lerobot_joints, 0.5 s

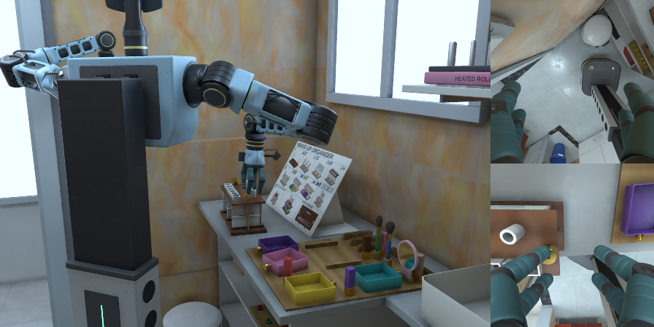R joints 39 62 -60 123 -113 86 21, 361 -212 176, -4 7 -100, -82 -57 -1, 48, tips 18 -32 131, 19 32 131, -19 32 131, -19 -32 131. L joints 147 82 -122 122 110 -107 131, 354 336 450, 0 0 -100, 0 -100 0, 112, tips 19 66 131, 19 -66 131, -19 -66 131, -19 66 131. Torso joints 861. Base. Camera -952 -696 568, 91 35 -21, 36 -93 -1
{"right_j1.pos": 38.8, "right_j2.pos": 61.9, "right_j3.pos": -60.1, "right_j4.pos": 123.4, "right_j5.pos": -113.4, "right_j6.pos": 85.7, "right_j7.pos": 21.1, "right_grip.pos": 43, "right_thumb_x.pos": 18.5, "right_thumb_y.pos": -31.9, "right_thumb_z.pos": 131.2, "right_index_x.pos": 18.6, "right_index_y.pos": 32.2, "right_index_z.pos": 130.8, "right_middle_x.pos": -18.6, "right_middle_y.pos": 31.8, "right_middle_z.pos": 130.7, "right_ring_x.pos": -18.6, "right_ring_y.pos": -31.7, "right_ring_z.pos": 130.6, "left_j1.pos": 147.4, "left_j2.pos": 82.0, "left_j3.pos": -122.0, "left_j4.pos": 122.2, "left_j5.pos": 109.9, "left_j6.pos": -107.1, "left_j7.pos": 131.1, "left_grip.pos": 100, "left_thumb_x.pos": 18.6, "left_thumb_y.pos": 66.1, "left_thumb_z.pos": 131.0, "left_index_x.pos": 18.6, "left_index_y.pos": -66.1, "left_index_z.pos": 131.0, "left_middle_x.pos": -18.6, "left_middle_y.pos": -66.1, "left_middle_z.pos": 131.0, "left_ring_x.pos": -18.6, "left_ring_y.pos": 66.1, "left_ring_z.pos": 131.0, "t1.pos": 860.8, "forward.pos": 0.0, "left.pos": 0.0, "turn_left.pos": 0.0}

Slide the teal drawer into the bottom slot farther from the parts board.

{"right_j1.pos": 25.4, "right_j2.pos": 99.4, "right_j3.pos": -60.7, "right_j4.pos": 131.2, "right_j5.pos": -106.5, "right_j6.pos": 54.4, "right_j7.pos": 31.9, "right_grip.pos": 43, "right_thumb_x.pos": 18.4, "right_thumb_y.pos": -31.8, "right_thumb_z.pos": 131.3, "right_index_x.pos": 18.6, "right_index_y.pos": 32.5, "right_index_z.pos": 130.8, "right_middle_x.pos": -18.6, "right_middle_y.pos": 32.0, "right_middle_z.pos": 130.6, "right_ring_x.pos": -18.6, "right_ring_y.pos": -31.9, "right_ring_z.pos": 130.6, "left_j1.pos": 147.3, "left_j2.pos": 81.8, "left_j3.pos": -122.1, "left_j4.pos": 122.0, "left_j5.pos": 109.8, "left_j6.pos": -107.0, "left_j7.pos": 131.0, "left_grip.pos": 100, "left_thumb_x.pos": 18.6, "left_thumb_y.pos": 66.1, "left_thumb_z.pos": 131.0, "left_index_x.pos": 18.6, "left_index_y.pos": -66.1, "left_index_z.pos": 131.0, "left_middle_x.pos": -18.6, "left_middle_y.pos": -66.1, "left_middle_z.pos": 131.0, "left_ring_x.pos": -18.6, "left_ring_y.pos": 66.1, "left_ring_z.pos": 131.0, "t1.pos": 860.8, "forward.pos": 0.0, "left.pos": 0.0, "turn_left.pos": 0.0}
